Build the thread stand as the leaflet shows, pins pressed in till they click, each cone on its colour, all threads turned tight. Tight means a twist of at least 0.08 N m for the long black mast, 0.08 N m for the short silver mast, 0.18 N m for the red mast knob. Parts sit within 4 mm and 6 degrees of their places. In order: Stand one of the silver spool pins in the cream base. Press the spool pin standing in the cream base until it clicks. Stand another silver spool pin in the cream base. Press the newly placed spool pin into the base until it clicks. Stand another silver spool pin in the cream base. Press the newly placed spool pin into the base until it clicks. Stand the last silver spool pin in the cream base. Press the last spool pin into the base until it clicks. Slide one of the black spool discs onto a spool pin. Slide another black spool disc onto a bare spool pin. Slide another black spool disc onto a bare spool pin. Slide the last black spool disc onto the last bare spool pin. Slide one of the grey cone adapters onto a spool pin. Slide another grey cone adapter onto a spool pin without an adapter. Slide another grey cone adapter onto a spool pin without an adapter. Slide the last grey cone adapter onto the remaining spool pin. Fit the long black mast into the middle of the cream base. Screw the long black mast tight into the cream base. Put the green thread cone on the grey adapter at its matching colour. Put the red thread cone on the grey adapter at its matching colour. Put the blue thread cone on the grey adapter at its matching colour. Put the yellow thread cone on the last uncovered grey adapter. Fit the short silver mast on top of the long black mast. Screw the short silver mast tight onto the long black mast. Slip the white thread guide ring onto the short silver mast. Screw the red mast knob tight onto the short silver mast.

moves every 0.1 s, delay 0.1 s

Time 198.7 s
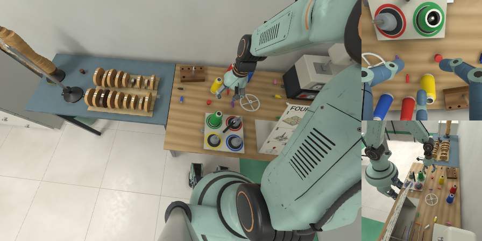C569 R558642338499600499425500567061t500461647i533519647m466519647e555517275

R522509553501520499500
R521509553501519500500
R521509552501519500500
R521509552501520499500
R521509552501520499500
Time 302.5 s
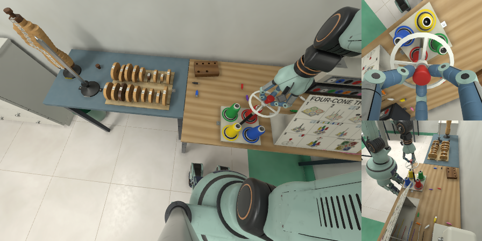C569 R584612311501600500490500599022t500480645i517510645m485508646e555504243

R499500500500560501500
R499500500500560500500
R498500501500561500500
R498500501500561500500i483492491
R499500501500560500500
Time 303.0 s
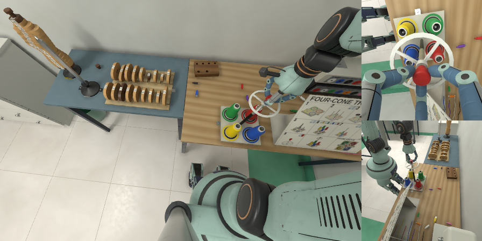C569 R584612310500600500585500553022t500480645i517510645m484508646e555504243

R499500501500560500500
R499500502500561500500
R499500502500561500500
R499500502500561500500
R500500502500560500500
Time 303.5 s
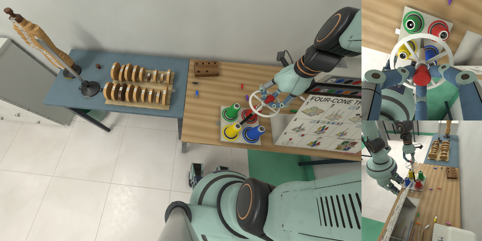C569 R584612310500600499590500456022t500481645i517511645m484508646e555504243

R500500502500561499500
R500500502500560499500
R500500502501560499500
R500500501501556500500
R500500501500536500500
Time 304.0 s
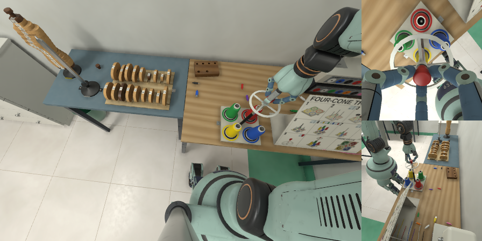C569 R584612310500600500501500400022t500481645i517511645m485508646e555504243

R501500501500514500500
Rt500510496i486492493m517492491
Rt500511496i484491492m518491490
Rt500509496i487493494m515493492
Rt500503499i495497498m505497498
Rt500499500i501500500m499500500
Rt500497500i502501500m498501500
hold
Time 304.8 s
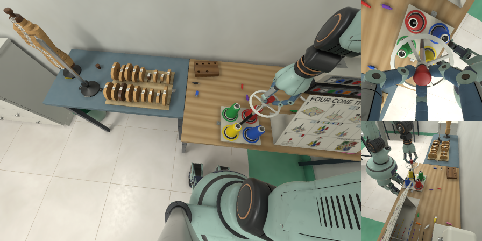C569 R584612311500600500479500402024t500480645i518511646m484509647e555504243

hold
R500500500500496500500t500501500
R500500500500475500500
R500500500500453500500
R500500500500442500500
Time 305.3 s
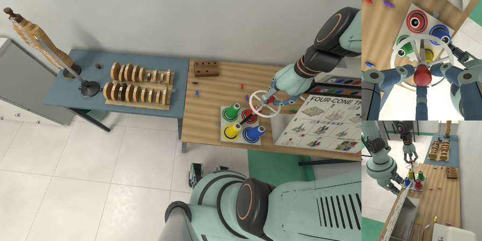C569 R584612311500600500494500400027t500479645i519512646m482510647e555504243

R500500500500440500500
R501500500500439500500m502499499
R501500500500440500500i499499500
R500500500500440500500
R500500500500439500500
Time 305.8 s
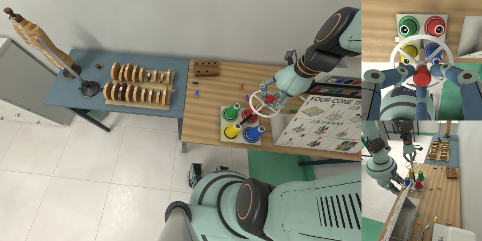C569 R584612310500600500592500460027t500479645i519512646m481509646e555504243

R500500501500440501500
R500500501500439501500m503500499
R500500501500440500500
R500500500501440500500
R500500500500439500500t500501499m504500499
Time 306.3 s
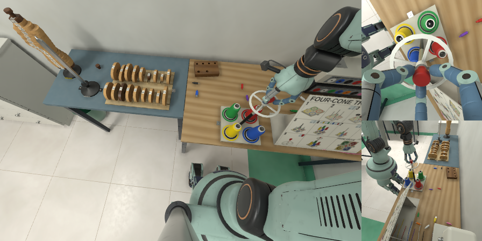C569 R584612311500600500583500556026t500479645i518511646m481509646e555504243

R500500500500440500500
R500500501500439500500
R500500500500439500500
R500500500500439500500
R500501500500440500500t500502500
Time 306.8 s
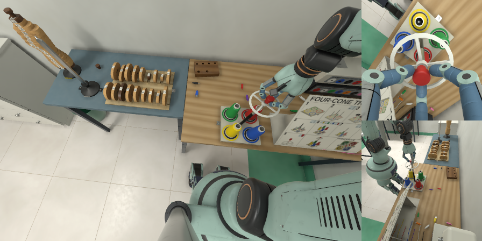C569 R584612311500600500485500599026t500479645i518511646m483510646e555504242

R500501500500440500500
R500500500500440500500
R500500500500439500500t500502499i500500499
R499500500500440500500m502500500
R499500500500439500500
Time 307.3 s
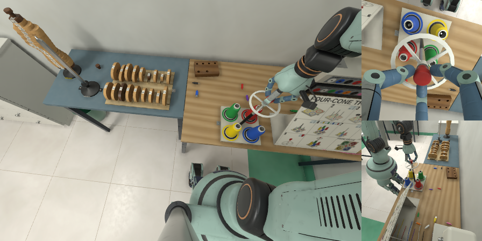C569 R584612311500600500404500530025t500480645i519512646m483510646e555504243

R500500500500439500500
R500500500500440500500
R500500500500444500500t500499501i500498500m504499499
R500500500500464500500t500504499i493494497m510494495
Rt500510496i486490493m517491491
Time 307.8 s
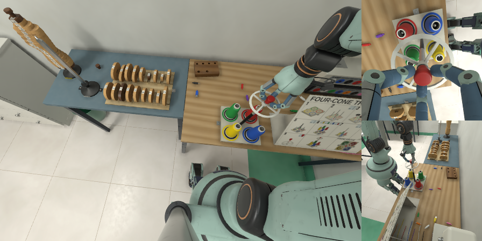C569 R584612311500600500431500427026t500480645i519512645m483510646e555504243

Rt500512495i484490492m518490490
Rm518491490
Rt500506498i491494496m512495494
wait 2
R501500500500525500500t500508496i488492494m515493492
R501500500500550500500t500510495i486491492m517492490
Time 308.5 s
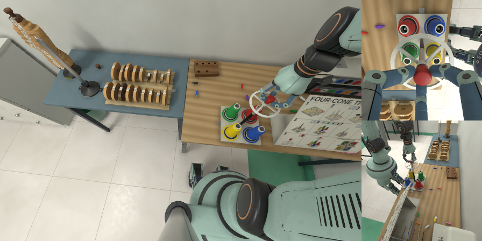C569 R584612311500600500436500424022t500481645i518511645m485508646e555504243

R501500500500559500500t500511495i484491492m517491490
R500500500500559500500
R500500499500560500500t500510495
R500500499500560500500
R500500500499561500500
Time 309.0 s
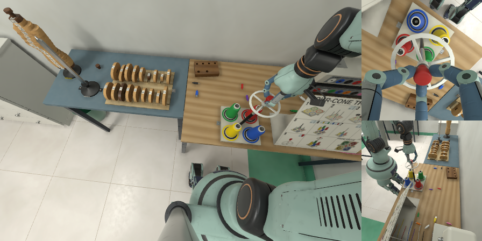C569 R584612311500600500405500532022t500481645i518510645m485508646e555504242

R500500500499562500500
R500500500500560500500
R499500500500561500500
R499500500500561500500
R499500500500560500500
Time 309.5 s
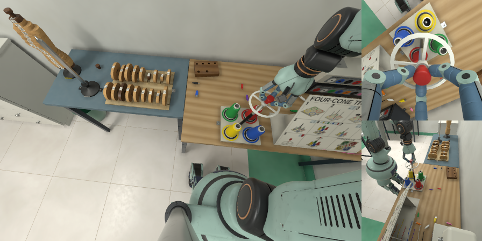C569 R584612311500600500490500599022t500481645i518510645m485507646e555504243

R499500500500559500500t500511495i485493493m518493491
R499500500500560500500
R499500501500560500500
R499500501500561500500
R499500501500561500500
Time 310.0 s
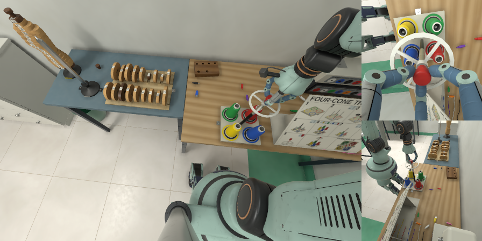C569 R584612310500600500578500563022t500481645i517511645m484508646e555504243

R499500502500561500500
R499500502500560500500
R500500502500561500500
R500500502500561500500
R500500502500561499500i485491492m518493490
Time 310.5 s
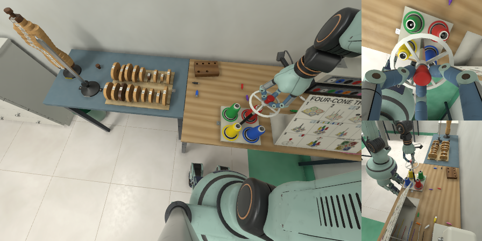C569 R584612310500600500590500456022t500481645i517511645m484508646e555504243

R500500502500560499500
R501500502500559500500
R501500501500561500500
R501500501500556499500
R501500501500536499500
